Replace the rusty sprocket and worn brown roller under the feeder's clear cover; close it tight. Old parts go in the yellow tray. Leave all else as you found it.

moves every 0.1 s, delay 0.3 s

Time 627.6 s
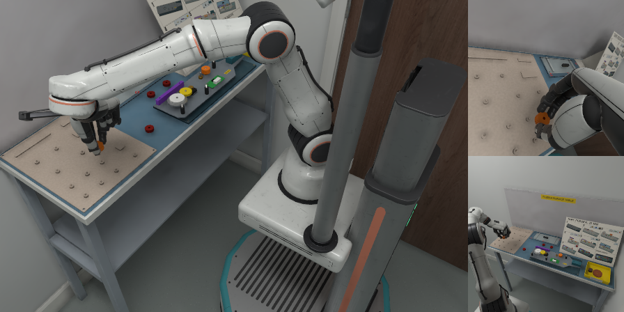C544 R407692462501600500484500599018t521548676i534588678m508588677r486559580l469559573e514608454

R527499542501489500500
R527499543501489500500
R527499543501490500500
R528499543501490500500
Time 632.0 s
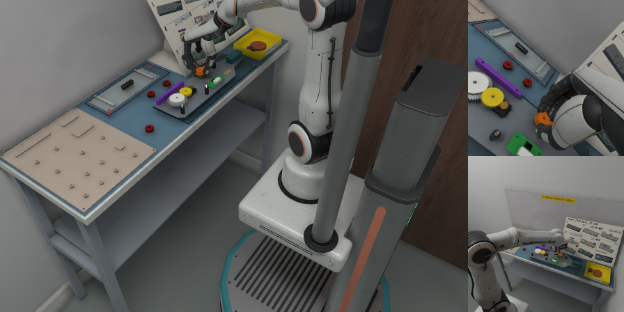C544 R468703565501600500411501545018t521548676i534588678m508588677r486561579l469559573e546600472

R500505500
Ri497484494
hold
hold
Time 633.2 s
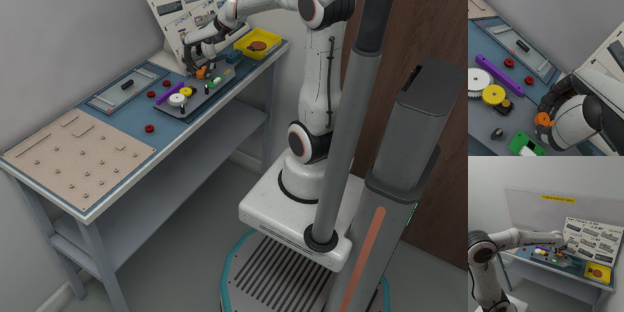C544 R468706565501600500411501545023t521545676i534589678m508590677r486561579l469559573e546600472

Rt501497500i500501500m500502500r500498503l500499502
Rt501497500r500497509l501497507
R501498500i500500501m501500500r500499507l501498505
R501491500i500501500r500499504l501498507
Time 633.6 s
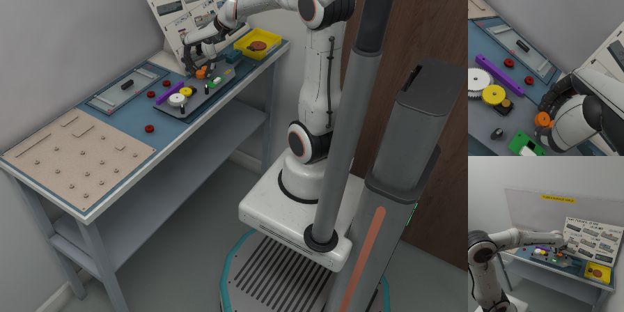C544 R468706565501600500411501545030t520543676i534593678m508593677r486561579l469559573e546600472

R500482499r500500503l501499506
R499474498
R497471495r500500503
R494476489499501500500r500500503
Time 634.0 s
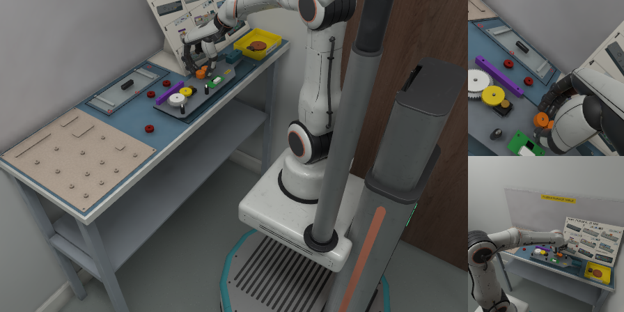C544 R469704565501600500411501545032t521540676i534593678m509594677r486558587l469556580e546600472

R490484482499503500500r500500503
R486492474500503499500r500500503
R482497468500503499500r500499502l500500501
R479499466499504500500
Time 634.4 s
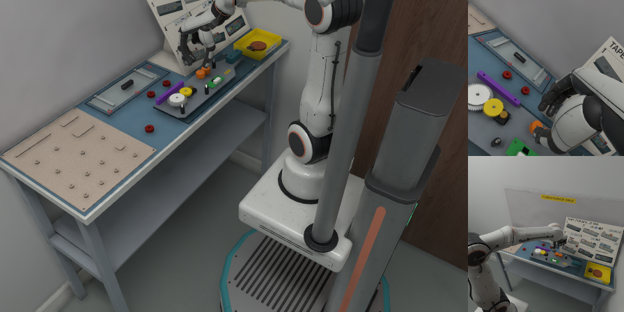C544 R467693562501600500411501546032t521540676i534594678m509594677r486558591l470556584e549599467

R476499469499504500500
R472499474500503500500
R466500480499503500500
R461499490499503500500
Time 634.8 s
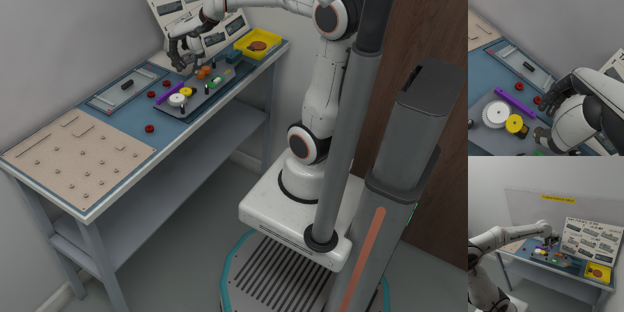C544 R459692548502600499414502551032t521540676i534594678m509594677r486557594l469556585e553599461

R457500500
R456500509
R455500515
R455499519
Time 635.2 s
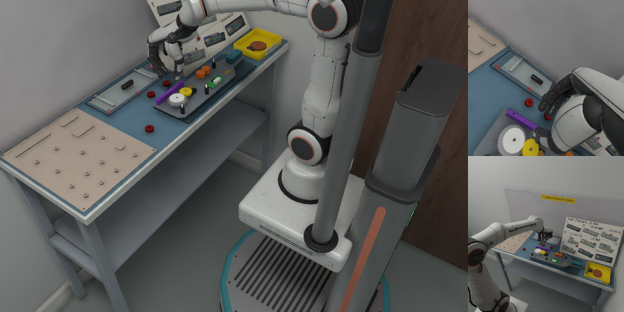C544 R443692541503600499417503555032t521540676i534594678m509594677r486557594l469556585e550599464

R456499520
R459501519
R462504518
R471511515
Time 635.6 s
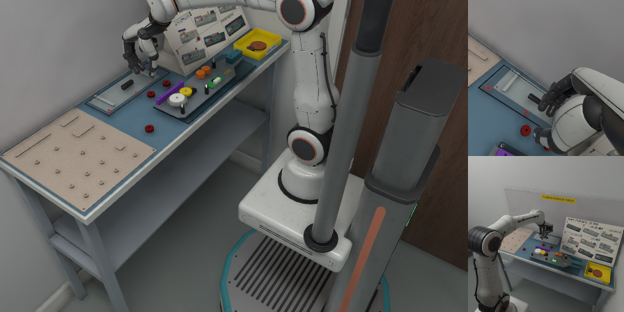C544 R423692548504600499417504555032t521540676i534594678m509594677r486557594l469556585e535601475

R480517510
R490520506501501502500
R496518503
R501510501
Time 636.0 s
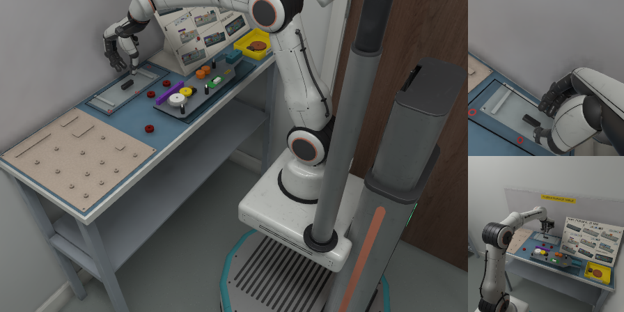C544 R408696554504600499417504555032t521540676i534594678m509594677r486557594l469556585e521607484

R502502500500500501500
hold
R501500501
R501501501
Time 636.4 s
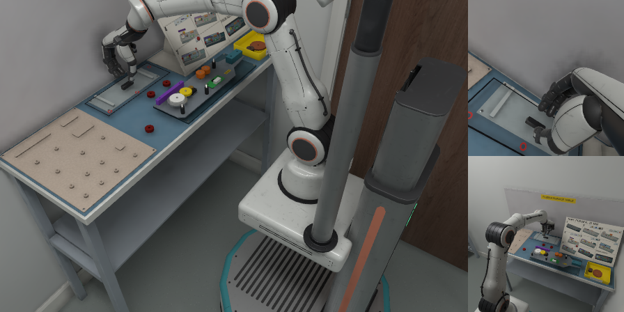C544 R406702555503600499417503556032t521540676i534594678m509594677r486557594l469556585e517609486

R501507500
R501512500
R501514500
R501512500
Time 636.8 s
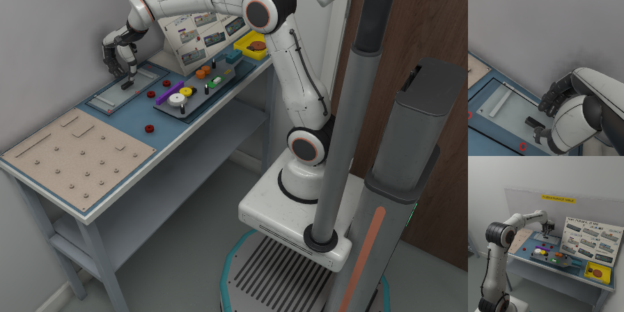C544 R406702555502600499417502556032t521540676i534594678m509594677r486557594l469556585e517609486

R501509499
R501507499
hold
R501501500
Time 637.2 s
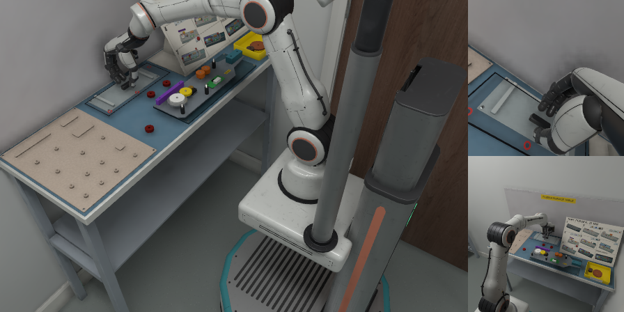C544 R406708555503600499417503556032t521540676i534594678m509594677r486557594l469556585e516610487

Ri500500501
hold
Rt500502501i500499501m500498501
Rt500507500i500494500m500492500
Rt500511500i500488500m500489500
Rt500512500i500487500m500488500
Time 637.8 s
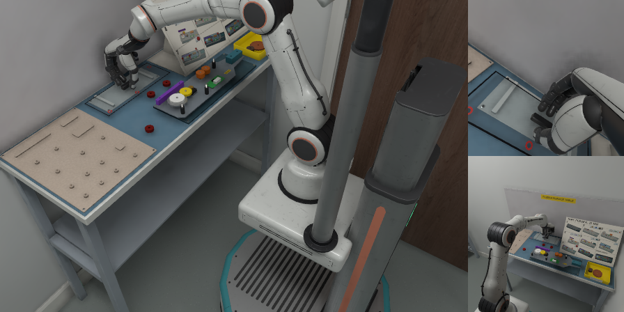C544 R406709555502600499417502556032t521540676i534593678m509594677r486557594l469556585e516610487

Rt501507498i499496498m500497498r500500499l501500499
Rt502517494i498494497m499495497r500500496l501500496
Rt503527489i498490495m499491494
Rt503526489i498488495m499488494r500500496l501501496
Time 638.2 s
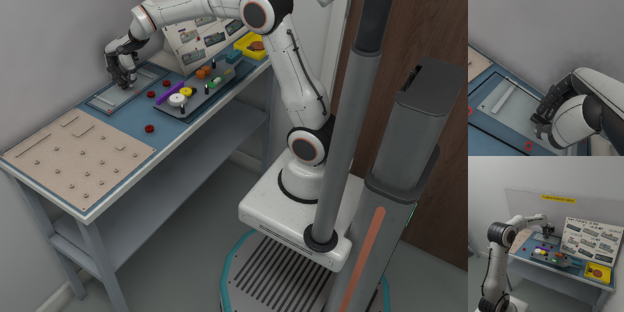C544 R406709555502600499417502556014t521548677i534583679m509583678r486557594l469556585e516610487

Rt503526490i498486495m499487494r500500496l501501496
Rr500500496
R501499500r500501496l500501497
R501494500r500501496l500501497
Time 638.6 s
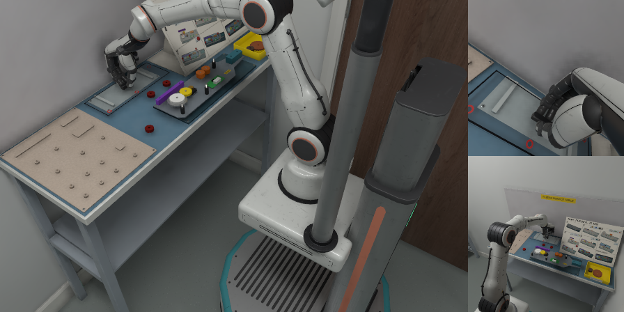C544 R406710555502600499417502556008t522553675i533582677m509582676r486557590l470556581e516610487

R501486500
R502475500r500501496l500501497
R503469498
R507468495r499501497l500501497
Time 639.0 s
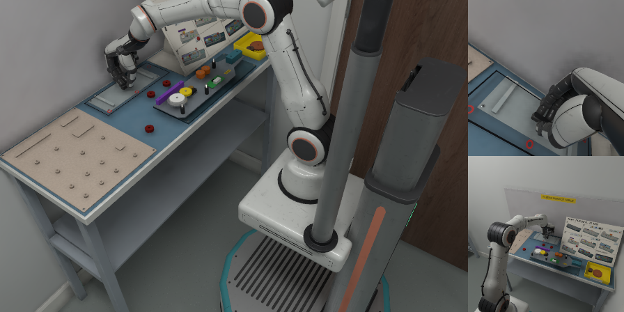C544 R406709555502600499417503556008t521552675i533582677m508582676r486557585l470558577e516610487

R513471491t502526490r499502498l500501498
R522478486
R528486481
R533494477r500502499
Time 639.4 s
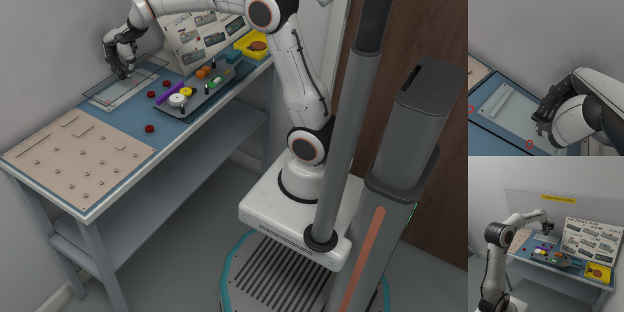C544 R407698554502600499417502556008t521553675i533582677m508582676r486558581l469559574e519608485

R535497475
R536499475
R536499476
R536499478
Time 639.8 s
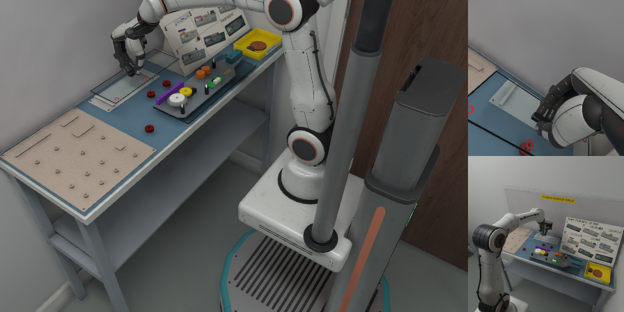C544 R418692547502600500417502556008t521553675i533582677m508582676r486560580l469560572e531602477

R538499481
R541500489
R541500500
R540499511
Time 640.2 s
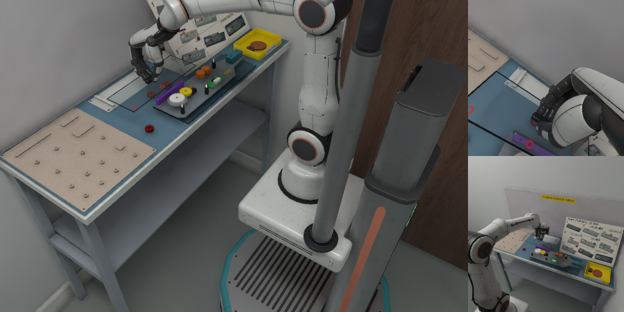C544 R434692537501600500417501556008t521553675i533582677m508582676r486561579l469560572e546599467

R536499520
R532499528
R528500530
R522502527
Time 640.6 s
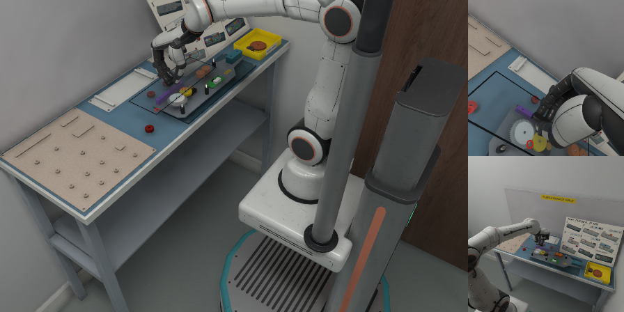C544 R451692536501600500417501556008t521553675i533582677m508582676r486561579l469560572e557599459

R516504520
R510508512
R505510505
R502507502
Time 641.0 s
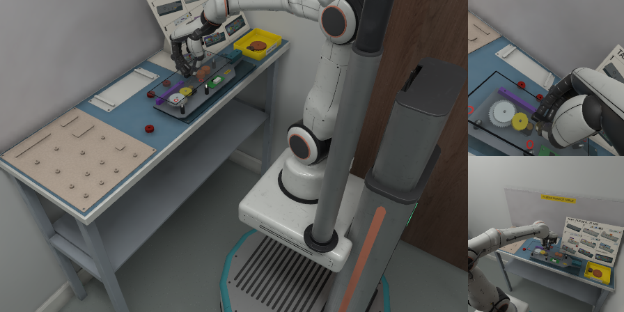C544 R462692548501600498417502555008t521553675i533582677m508582676r486561579l469560572e555599458

hold
hold
hold
R501500499500500501500
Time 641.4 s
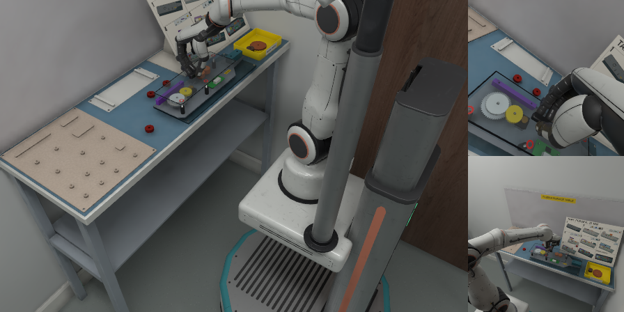C544 R465696551502600498417502555008t521553675i533582677m508582676r486561579l469560572e554599460

R501502498
R501503498500501501500
R500503499
R500503500
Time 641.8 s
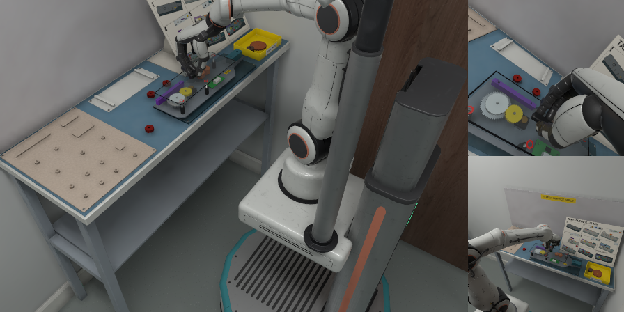C544 R465696551501600499417502555008t521553675i533582677m508582676r486561579l469560572e554599460

R500503500
R501504500
R501504500
R501505500
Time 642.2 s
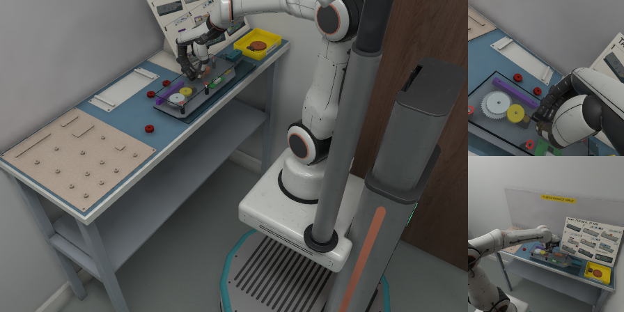C544 R465698551501600499417501556008t521553675i533582677m508582676r486561579l469560572e554599460

R500504500t501526490
hold
R500500500
hold
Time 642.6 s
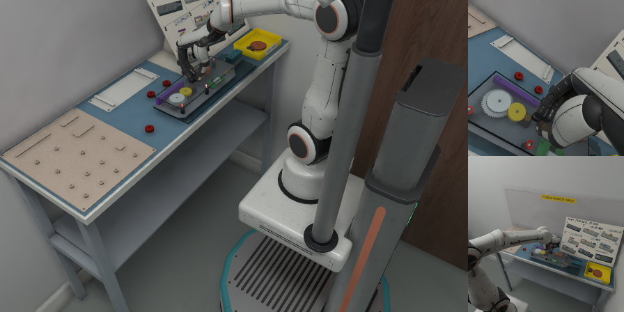C544 R465700551501600499417501556008t521553675i533582677m508582676r486561579l469560572e553599460

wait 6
R501500500t500513496i499493498m500493498
Rt501500500i500499500m500499500
Rt500499500i500501500m500501500
Rt500499500i500502500m500502500
Rt500499500i500502500m500502500
R500500500t500498500i500503500m500503500
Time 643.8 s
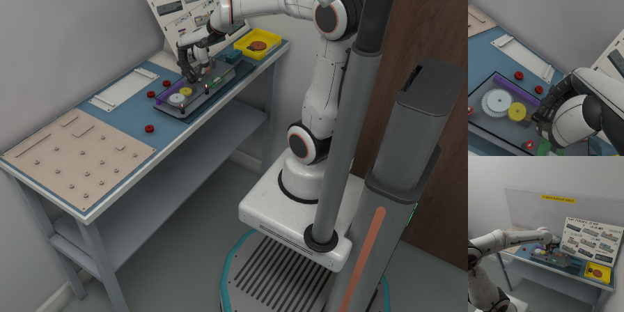C544 R465701551501600499417501556010t521552675i533582677m508583677r486561579l469560572e553599461

Rt500489500i500509500m500509500r500498505l501498504
Rt500486500l500498504
Rt500486501i500507501m500507501r500497510l501497508
Rt500490501l500499505
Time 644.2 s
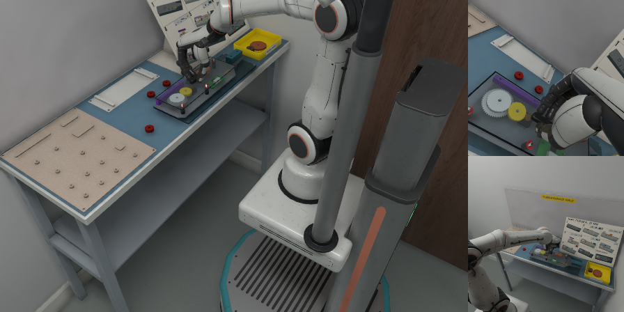C544 R465701551501600499417501556015t521549676i533585677m508586677r486561579l469560572e553599461

R501496500t501494501i500502501r500500505l500500505
R501488500i501502500r500500503l500500502
R500481500t500502500r500500503l501500502
R499478500501501500500t500505500l501500502
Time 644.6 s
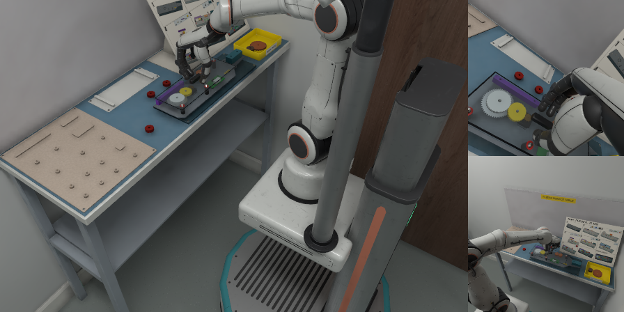C544 R465701551501600498417501556038t521535676i533593678m508594678r486557589l469556580e553599461

R496483499500505500500r500500503l501500502
R493491499500509500500t500504500l500499502
R489497498500512500500
R487498498500516500500l500499501
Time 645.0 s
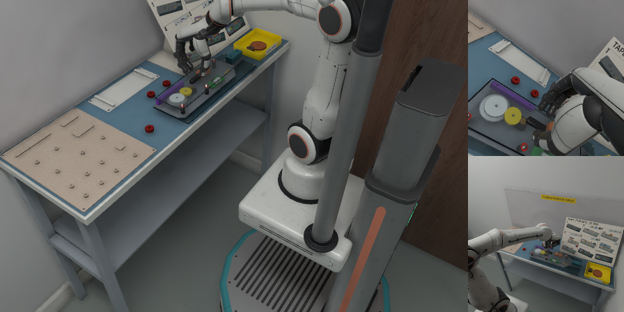C544 R464693551501600499418501558038t521536676i534595678m508594678r486558592l470557583e555599459

R485499498500518500500
R484500498500519500500l501500500
R484500498500518500500
R482500498501520500500
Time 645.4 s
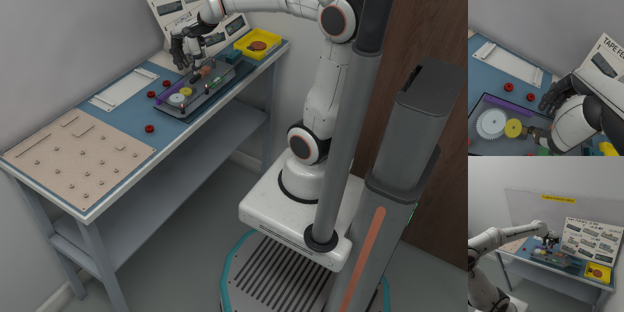C544 R460692550501600499432501573035t522539676i534595678m508594678r486557594l469555585e555599459

R481500498501523500500
R478500497500526499500
R474500497500530499500
R472500497501533499500
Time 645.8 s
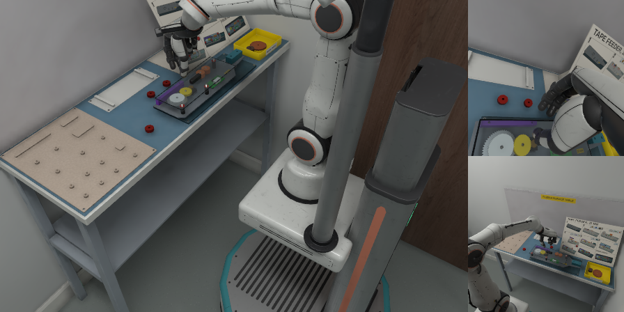C544 R452692550500600499457501590035t521538676i534595678m508594678r486558594l470556585e552599463

R472501497500533499500
R472501497500532500500
R475501497499530500500
R479504497499526499500
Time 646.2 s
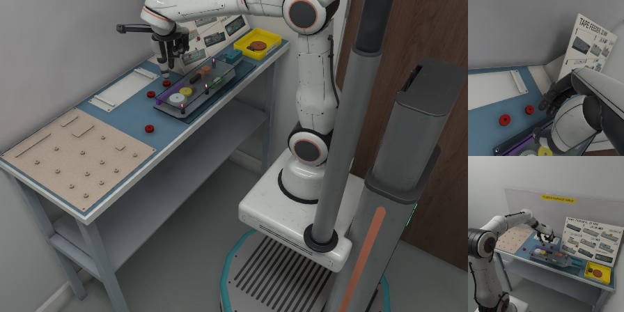C544 R441691548501600500502500600035t521538676i534595678m508594678r486558594l470556585e538600470

R483509497499522499500
R488516498499516499500
R492523499499510500500
R496526500499506500500
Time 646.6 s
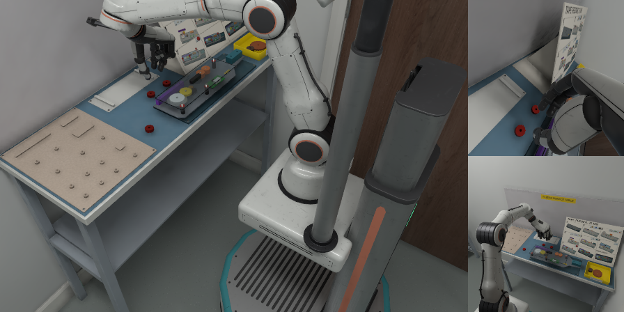C544 R430692547501600501543499590035t521538676i534595678m508594678r486558594l470556585e517607477

R500524500
R501516500
hold
hold
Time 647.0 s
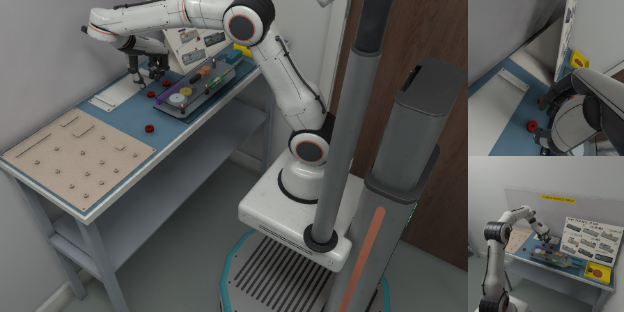C544 R427702546502600500556499583035t521538676i534595678m508594678r486558594l470556585e506613480

R501499500
hold
R501503499
R501508499
